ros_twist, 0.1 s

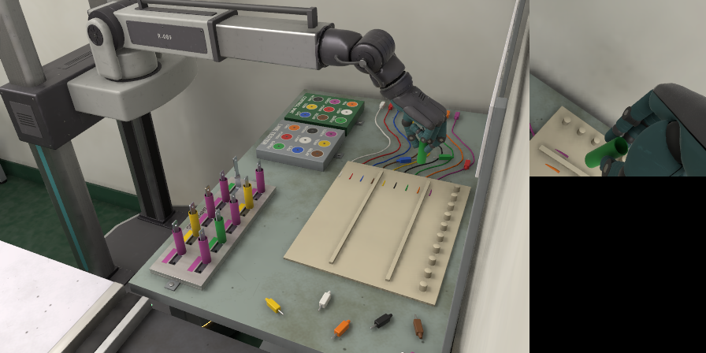R 870 -51 952, 0 6 -100, 100 0 0, 11, tips 15 34 121, 23 61 122, 6 58 123, -8 28 66, -16 31 57. Base. Camera 1018 -978 1517, -41 71 -57, 89 46 -7

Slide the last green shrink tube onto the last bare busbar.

twist: {linear: {x: -0.178, y: -0.123, z: 0.044}, angular: {x: 0.27, y: -0.09, z: 0.02}}
gripper: {position: 0.000}
thumb: {thumb_x: 0.000, thumb_y: 0.000, thumb_z: 0.000}
index: {index_x: 0.000, index_y: 0.000, index_z: 0.000}
middle: {middle_x: 0.000, middle_y: 0.000, middle_z: 0.000}
ring: {ring_x: 0.001, ring_y: -0.001, ring_z: -0.017}
little: {little_x: 0.000, little_y: 0.000, little_z: 0.000}
cmd_vel: {linear: {x: 0.000, y: 0.000}, angular: {z: 0.00}}
